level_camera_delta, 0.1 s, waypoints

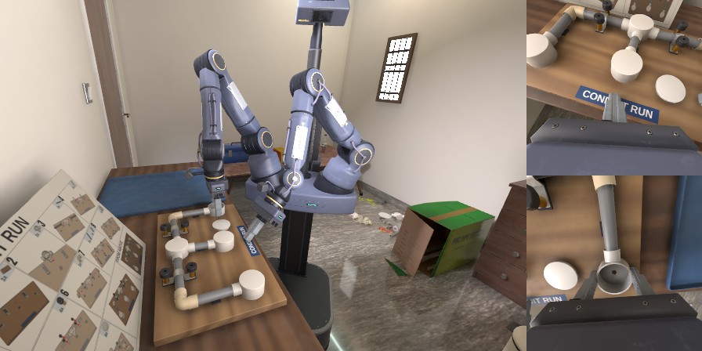R -155 439 774, 3 100 2, -37 -1 93, 59. L -28 442 612, -57 72 -39, -57 -1 82, 0. Base. Camera 478, 1 36 93, 100 -4 0

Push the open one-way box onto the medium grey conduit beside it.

R497500495498500504490 L511520503504499493500 B500500500
